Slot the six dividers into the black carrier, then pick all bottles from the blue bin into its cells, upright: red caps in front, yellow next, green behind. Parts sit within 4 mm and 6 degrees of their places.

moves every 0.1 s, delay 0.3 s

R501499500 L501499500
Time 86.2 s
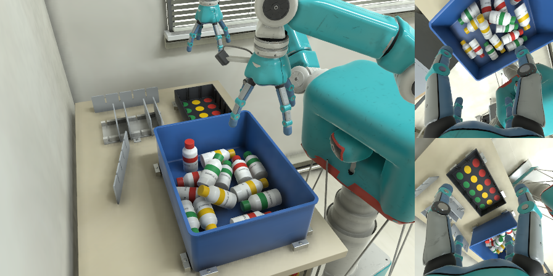C537 R497606511500600500550500413126t500427623i572500623m500572623r428500623e553576550 L524594391500600501451500587126t500573623i573500623m500427623r427500623e591568382

hold
Le501496500
R500499501e500496503 L500499501e503492499
R500500501e500494504 Le504488499
Re500492505 Le505485498
Re500490506 Le505483498
Re499489506 Le506481498
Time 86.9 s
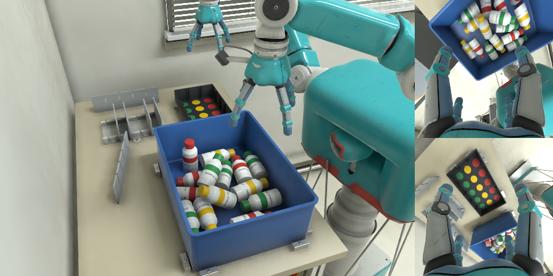C537 R496605511500600500550500413126t500427623i572500623m500572623r428500623e553575550 L524594391500600501451500587126t500573623i573500623m500427623r427500623e591566382

Re499488507 Le505480498
Re499486507 L500500500e505478499
Re499485507 Le504478499
Re499485506 Le503478499
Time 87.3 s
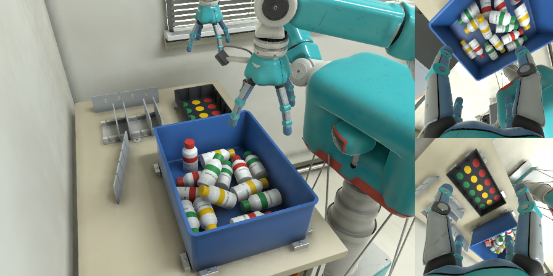C537 R496606511500600500550500413126t500427623i572500623m500572623r428500623e553571552 L524594391501600501451500587126t500573623i573500623m500427623r427500623e593559382

Re499485506 L501499500e503479499
Re499485506 Le502480499
Re498485505 Le501481499
Re498485505 Le500481500
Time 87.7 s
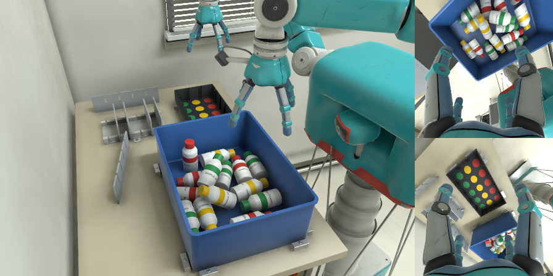C537 R496606511500600500550500413126t500427623i572500623m500572623r428500623e553564555 L524595391501600501451500587126t500573623i573500623m500427623r427500623e595550381

R501498500e498486505 L500498500e500482500
Re498487504 Le500484500
Re499489503 Le500487500
Re499491502 L501498500e500490500
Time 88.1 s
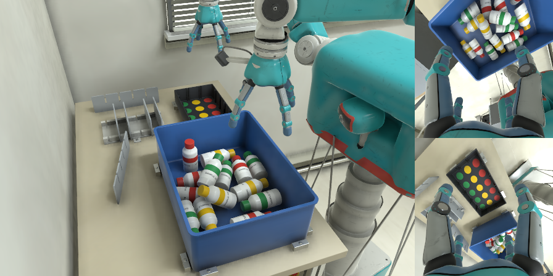C537 R496606511500600500550500413126t500427623i572500623m500572623r428500623e552558557 L524595391501600501451500587126t500573623i573500623m500427623r427500623e596541381

Re499493502 Le500492500
hold
hold
hold
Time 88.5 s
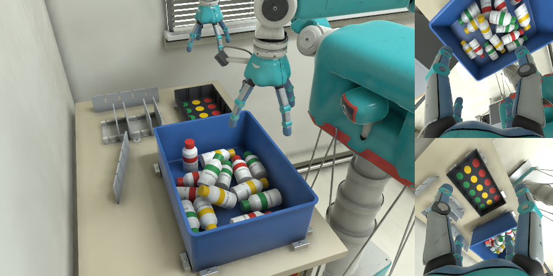C537 R497606511500600500550500413126t500427623i572500623m500572623r428500623e552553558 L524594391501600501451500587126t500573623i573500623m500427623r427500623e595535381

hold
hold
hold
hold
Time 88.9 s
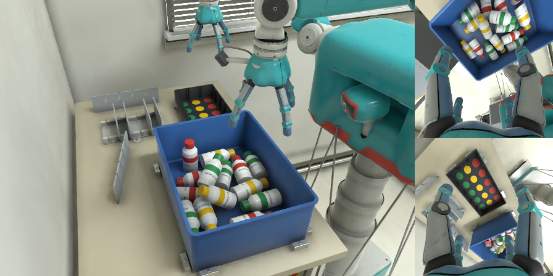C537 R497606511500600500550500413126t500427623i572500623m500572623r428500623e551552559 L524594391501600501451500587126t500573623i573500623m500427623r427500623e595534381

B497500500
B487500500
R502497501 B472500500
B459500500
B449500500
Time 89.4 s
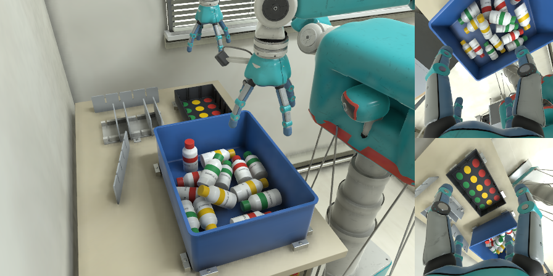C537 R497606512500600500550500413126t500427623i572500623m500572623r428500623e552552559 L525595392501600501451500587126t500573623i573500623m500427623r427500623e596534381

B445500500
B446500500
B451500500
R500499500 B462500500
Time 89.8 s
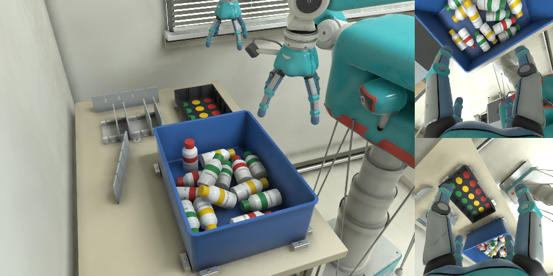C537 R514605521500600500550500413126t500427623i572500623m500572623r428500623e566552567 L542594401500600501451499587126t500573623i573500623m500427623r427500623e610534389

B476500500
B492500497
B508500485
B522499467
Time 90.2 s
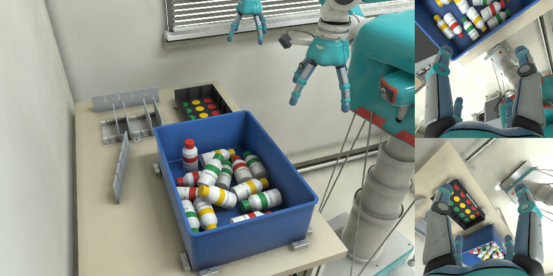C537 R531605531500600500550500413126t500427623i572500623m500572623r428500623e584552577 L558594411500600501451500587126t500573623i573500623m500427623r427500623e627534399

R499500501 L498500501 B533498450
B541497440
L499499501 B544496440
B541495447
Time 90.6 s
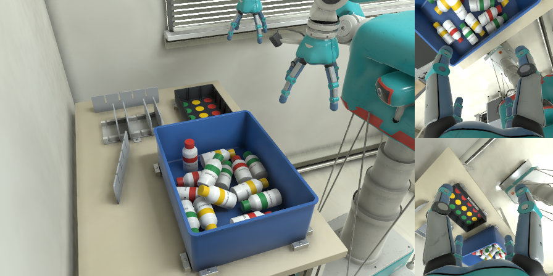C537 R530605535500600500544500410126t500427623i572500623m500572623r428500623e586552579 L550594414500600501456499590126t500573623i573500623m500427623r427500623e623534399

B533494464
B520492491
R502498499 L503497499 B509491514
B504490525
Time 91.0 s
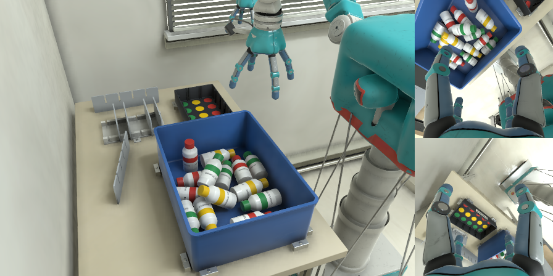C537 R531606551500600500525500403126t500427623i572500623m500572623r428500623e596552582 L526594428501600501475500597126t500573623i573500623m500427623r427500623e595534399

R502498500 B506491531
L500500500 B511492541
B515493557
R498499498 B518494574
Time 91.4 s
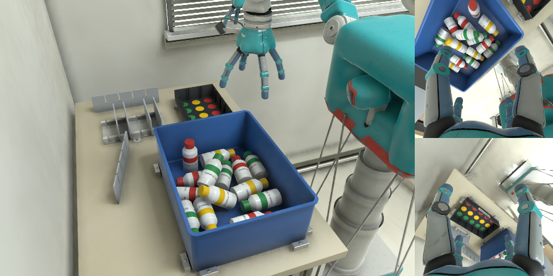C537 R526605548500600500526500404126t500427623i572500623m500572623r428500623e592552581 L523594425500600501474499596126t500573623i573500623m500427623r427500623e589534398

L501498499 B521496583
R500499499 B523498588
L500499499 B524500591
R500499499 B525502590
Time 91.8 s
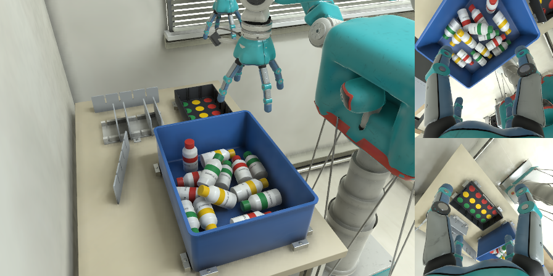C537 R507605532500600500539500408126t500427623i572500623m500572623r428500623e571552574 L521594410500600501461500592126t500573623i573500623m500427623r427500623e589534392

B525505584
B523507572
B520509554
R501498502 B516511534
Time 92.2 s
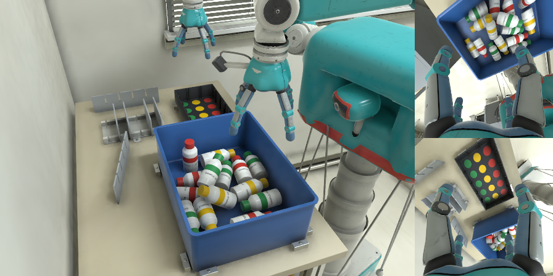C537 R482606498500600500560500420126t500427623i572500623m500572623r428500623e535552555 L524594382500600501440500580126t500573623i573500623m500427623r427500623e595534382

B512513517
B508514504
R502498504 L501498504
hold
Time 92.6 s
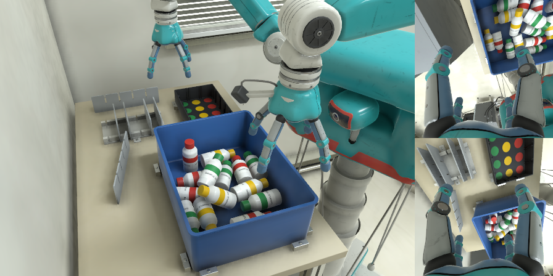C537 R468606468500600501573500432126t500427623i572500623m500572623r428500623e507552531 L530594362500600501427499568126t500573623i573500623m500427623r427500623e602534374

hold
hold
R493502508500499500500t500502500i499500500m500499500r501500500 L500499500 B500500500
R484506519500497500500t500510500i490500500m500490500r510500500
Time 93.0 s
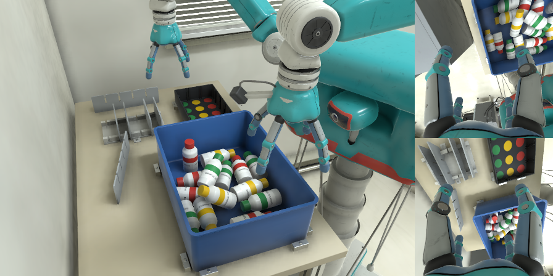C537 R468605469500600500573500432126t500427623i572500623m500572623r428500623e506552530 L530594363500600501427500568126t500573623i573500623m500427623r427500623e601534374

R476510531500496500500t500512500i488500500m500488500r512500500
R467514536500495500500t500511500i489500500m500489500r511500500
R462516539500494500500t500508499i490500499m500490499r510500499 L500500498
R461516543500493501500t500506500i489500500m500489500r511500500
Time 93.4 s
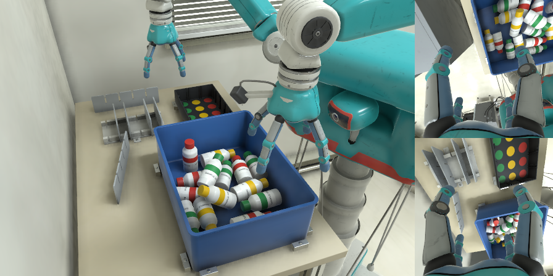C537 R463607475500600500575500434120t500433624i567500624m500567624r433500624e507553532 L530594363500600501427500568126t500573623i573500623m500427623r427500623e601534374

R462516544500493501500t500505500i489500500m500489500r511500500
R462517543500494500500t500505500i488500500m500488500r512500500
R462517542500494500500t500506500i489500500m500489500r511500500
R462517543500494501500t500507500i489500500m500489500r511500500
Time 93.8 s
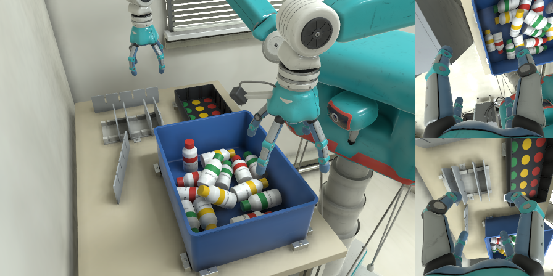C537 R447615492500600500581500441097t500444623i554500623m500554623r446500623e507555534 L530594363500600501427499568126t500573623i573500623m500427623r427500623e601534374

R462516543501493501500t500508500i488500500m500488500r512500500
R463517542501493501500t500509500i488500500m500488500r512500500
R469525535500495500500t500509500i488500500m500488500r512500500
R477531526500497500500t500512500i494500500m500494500r506500500
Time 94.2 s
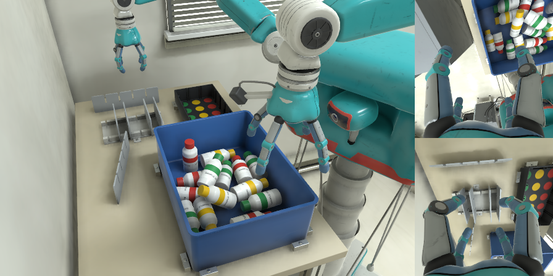C537 R430623511500600499586499449077t500451623i541500623m500541623r459500623e500563534 L530594363500600501427499568126t500573623i573500623m500427623r427500623e601534374

R488534514500498501500t500512500i495500500m500495500r505500500
R496531505i498500500m500498500r502500500
R500522501t500508497i485500495m500485495r515500495
R501513500t500503500i499500500m500499500r501500500
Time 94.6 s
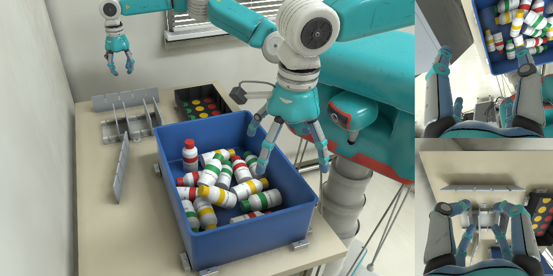C537 R418635524501600499589499455054t500463623i530500623m500530623r470500623e491577532 L530594363500600501427500568126t500573623i573500623m500427623r427500623e601534374

R501505500t500509498i488500496m500488496r512500496
R501501501t500517494i481500490m500481490r519500490 L500499501
Rt500500501i505500501m500505501r495500501
hold
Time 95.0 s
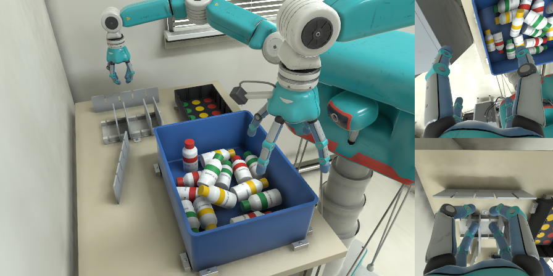C537 R418644525500600500589500455038t500472622i523500622m500523622r477500622e490581532 L530594362500600501427500568126t500573623i573500623m500427623r427500623e601534374

hold
hold
hold
hold
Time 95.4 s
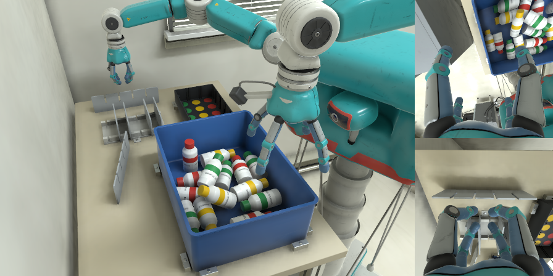C537 R418644525500600500589500455034t500475623i523500622m500523622r477500622e490581532 L530594363500600501427500568126t500573623i573500623m500427623r427500623e601534374

R501498500
R501497500
hold
hold
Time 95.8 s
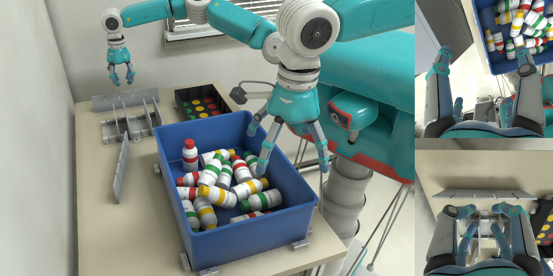C537 R418644525500600500589500455041t500473623i527500623m500527623r473500623e490581532 L530594363500600501427500568126t500573623i573500623m500427623r427500623e601534374

hold
R500506504t500505500i496500500m500496500r504500500
R499513507500501500500
R498518509t500505500i496500500m500496500r504500500
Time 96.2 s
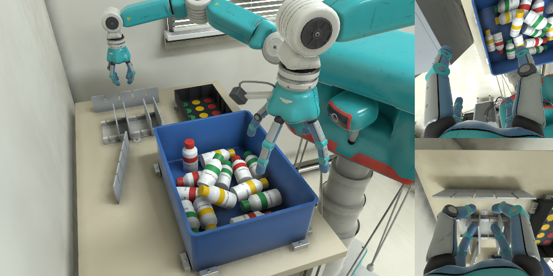C537 R418643525500600500589500455041t500473623i528500623m500528623r472500623e490580532 L530594363500600501427500568126t500573623i573500623m500427623r427500623e601534374

R498519510t500505500i496500500m500496500r504500500
R499519507t500505500i496500500m500496500r504500500
R500517504t500505500i496500500m500496500r504500500
R500516502t500505500i496500500m500496500r504500500
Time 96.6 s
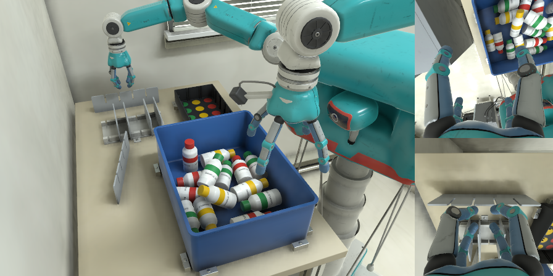C537 R417650528500600500589500455033t500478623i524500623m500524623r476500623e489583532 L530594363500600501427500568126t500573623i573500623m500427623r427500623e601534374

R500513501t500505500i496500500m500496500r504500500
R501507501t500505500i495500500m500495500r505500500
Rt500505500i495500500m500495500r505500500
Rt500505500i495500500m500495500r505500500
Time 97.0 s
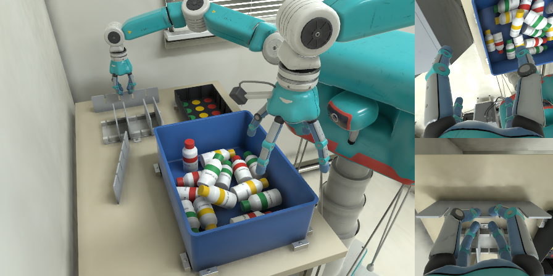C537 R417657529500600500589500455023t500484623i520500623m500520623r480500623e488587532 L530594363500600501427500568126t500573623i573500623m500427623r427500623e601534374

R500499500t500506500i495500500m500495500r505500500
Rt500506500i495500500m500495500r505500500
Rt500506500i495500500m500495500r505500500
Rt500500499i495500500m500500499r500500499
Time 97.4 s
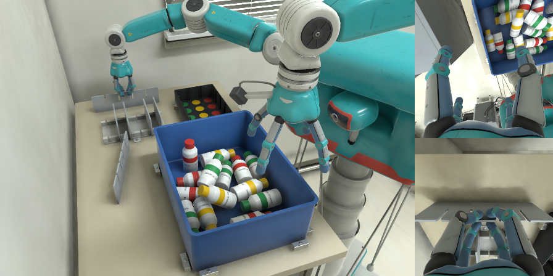C537 R417659529500600500589500455011t500490623i515500623m500515623r485500623e488588532 L530594363500600501427500568126t500573623i573500623m500427623r427500623e601534374

R501498500i495500500m500500499r500500499
R501490500i494500500
R500480501t500502499i497500499m500499499
R500473501t500509496i490500494m500489495r511500495
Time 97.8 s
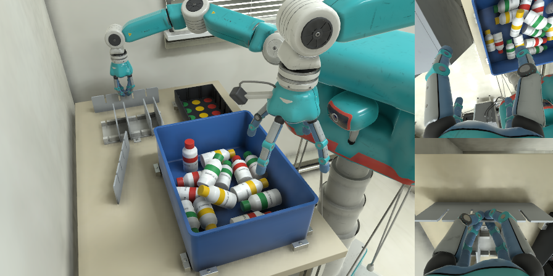C537 R417659529500600500589500455008t500492624i510500624m500513624r487500624e488588531 L530594363500600501427500568126t500573623i573500623m500427623r427500623e601534374

R501470501t500515491i481500486m500480488r520500488
R501464500t500519488i475500481m500474483r526500483
R500455500i476500482m500477484r524500484
R500447500m500478485
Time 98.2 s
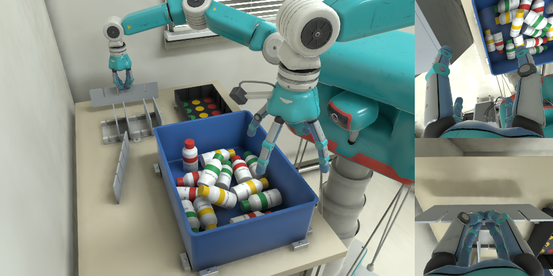C537 R417651529500600500589500455006t500493623i507500623m500512623r488500623e488585532 L530594363500600501427500568126t500573623i573500623m500427623r427500623e601534374

R500444501
R501451501r522500485
R501461501
R501475501
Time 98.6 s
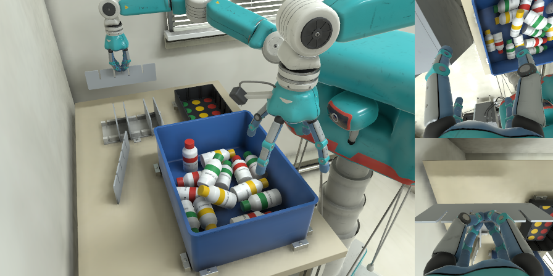C537 R417631529500600500589500455003t500494623i507500623m500510622r490500622e490579531 L530594363500600501427500568126t500573623i573500623m500427623r427500623e601534374

R500486500
R500493500
R500496500
hold
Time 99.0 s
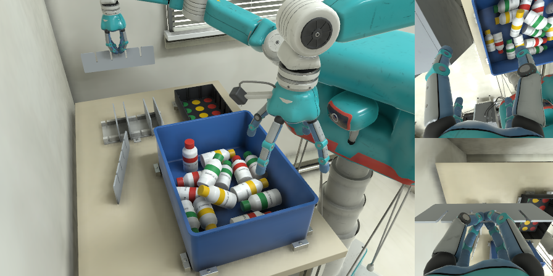C537 R417617529500600500589500454003t500494623i507500623m500510622r490500622e488578529 L530594363500600501427500568126t500573623i573500623m500427623r427500623e601534374

hold
R509498495
R520498489
R533497482501500500500
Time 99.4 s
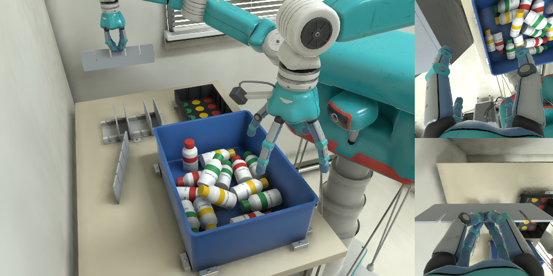C537 R417616529500600500589500454003t500494623i507500623m500510622r490500622e488578528 L530594363500600501427500568126t500573623i573500623m500427623r427500623e601534374

R542498476e539452511
R547499473e540457508
R549499473e538465506
R549499473
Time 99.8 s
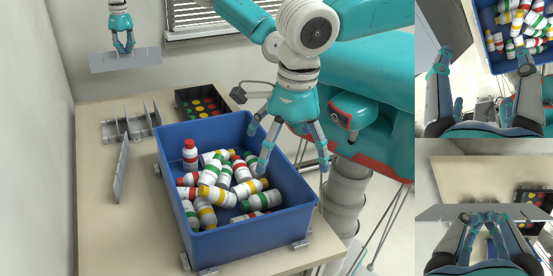C537 R427615523500600501589501455003t500494623i506500623m500510622r490500622e496567533 L530594363500600501427500568126t500573623i573500623m500427623r427500623e601534374

R549498473
R549498472e531484505
R548499473e526496512
R546499475e520507517
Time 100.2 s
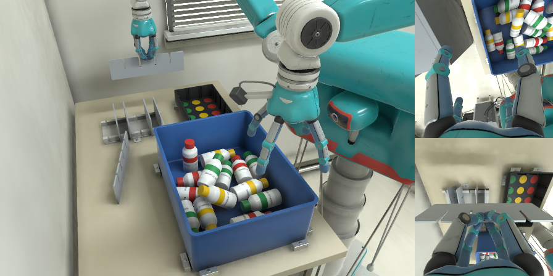C537 R447616511500600501589501454003t500494623i506500623m500510622r490500622e513551535 L530594363500600501427500568126t500573623i573500623m500427623r427500623e601534374

R541498477t500518488m500479486e514512518
R531498483e507513515
R520499489e502511510
R510499495e500506505
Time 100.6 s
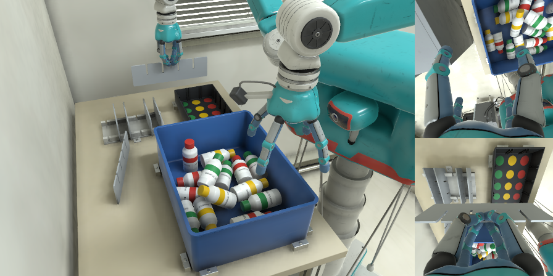C537 R468616499499600500589501455003t500494623i506500623m500510622r490500622e525548540 L530594363500600501427500568126t500573623i573500623m500427623r427500623e601534374

hold
hold
R500499500
B500500499
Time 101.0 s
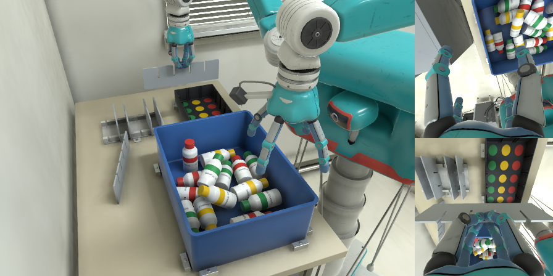C537 R475616495500600500589500454003t500494623i506500623m500510622r490500622e527552544 L530594363500600501427500568126t500573623i573500623m500427623r427500623e601534374

B496500492
B489500477
R503498503 L502497503 B482500461
R504498505 B476500448
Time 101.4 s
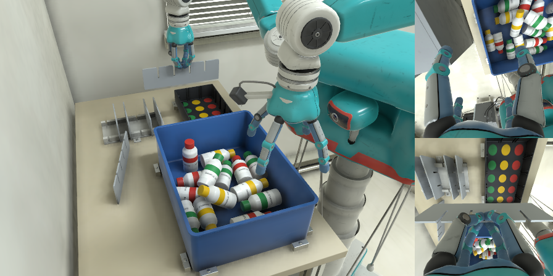C537 R475616495500600500589500455003t500494623i506500623m500510622r490500622e527552544 L530594363500600501427500568126t500573623i573500623m500427623r427500623e601534374

L501498502 B471499436
B467498426
R500498501 L500499501 B467498419
R501498501500501500500 B468496416
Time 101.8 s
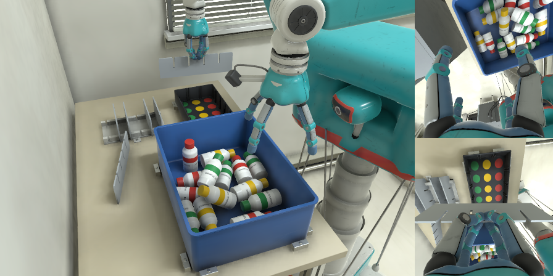C537 R488616515500600500584500445003t500494623i506500623m500510622r490500622e542552556 L529594377500600501435500576126t500573623i573500623m500427623r427500623e600534379

R500499500 B471495418
B477495422
B483494435
B490493457
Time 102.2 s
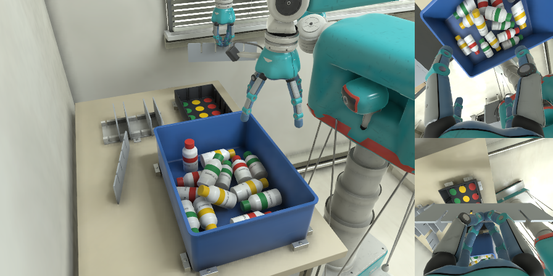C537 R512616541500600500574500432003t500494623i506500623m500510622r490500622e571552573 L530594399500600501447500585126t500573623i573500623m500427623r427500623e601534390

B493492470
R498499499 B490492470
Rt500518487i476499482m500479487r522499486 B483492456
B478492438
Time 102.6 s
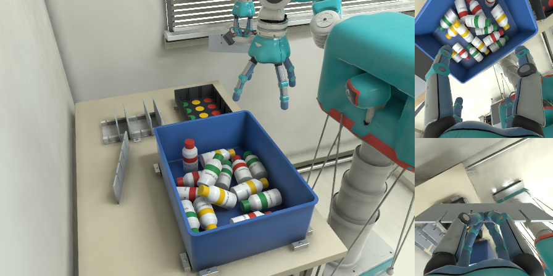C537 R529616558500600500564500423003t500494623i506500623m500510622r490500622e595552583 L528594415500600501459500591126t500573623i573500623m500427623r427500623e598534397

B476492423
B478491420
R499500500 B482491427
B489490447
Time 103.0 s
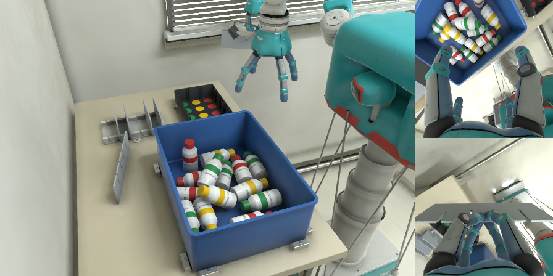C537 R543615568500600500558500418003t500494622i506500623m500510622r490500622e609552587 L532594425500600501466499594126t500573623i573500623m500427623r427500623e599534401

R500498499
R497499499 L498500499
R497499499500499500500
R501498498 L502498498
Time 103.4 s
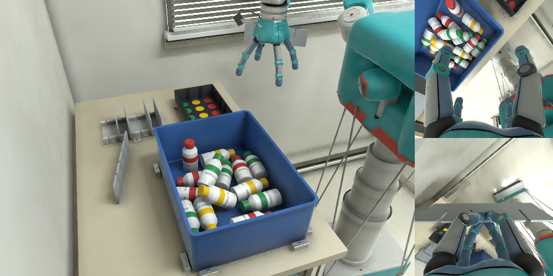C537 R565615581500600500546500411003t500494622i506500623m500510622r490500622e634552591 L533594442500600501479500598126t500573623i573500623m500427623r427500623e598534409

hold
R500499500
hold
hold
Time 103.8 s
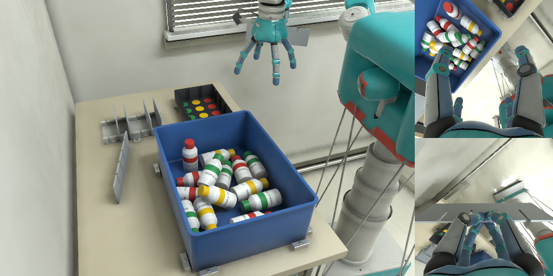C537 R566616582500600500546500411003t500494622i506500623m500510622r490500622e637552591 L533594443501600501481499598126t500573623i573500623m500427623r427500623e597534410

hold
hold
R493500493500493500500 B500500500
R485502484500486500500
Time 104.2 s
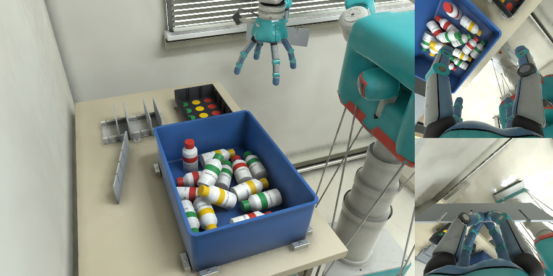C537 R566616582500600500545500411003t500494622i506500623m500510622r490500622e637552592 L533594443501600501481500598126t500573623i573500623m500427623r427500623e597534410

R476504475500477500500
R469506469500471500500
R464507465500468500500
R464506464500466501500
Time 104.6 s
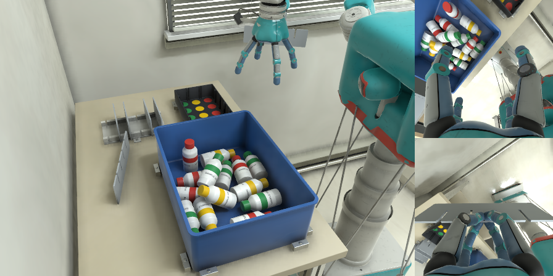C537 R562617578500600500557500418003t500494622i506500623m500510622r490500622e634553593 L533594443501600501481500598126t500573623i573500623m500427623r427500623e597534410

R465506464500466501500
R464506464500466501500
R464506463500466501500
R464506463500467500500e442534484
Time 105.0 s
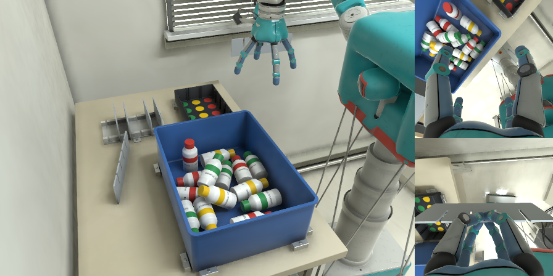C537 R546620563500600500589500455003t500494622i506500623m500510622r490500622e611564600 L533594443501600501481500598126t500573623i573500623m500427623r427500623e597534410

R464506463500467500500
R465506463500466501500
R465507464499466501500i476499481m499480487r522499485
R465507464499466500500i476499481r522499485e461512466
